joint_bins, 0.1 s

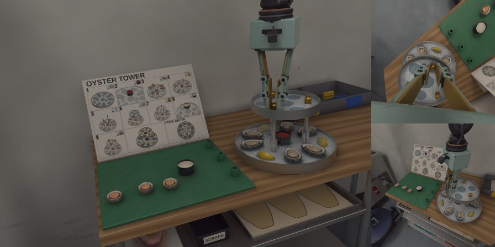R joints -22 52 77 0 51 159, 897 358 195, 1 0 -100, -69 73 0, 19. Torso joints 222. Base. Camera 400 -396 505, 25 89 -38, 95 -31 -9

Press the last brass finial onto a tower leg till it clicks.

128 128 128 127 128 129 46 128 128 128 128
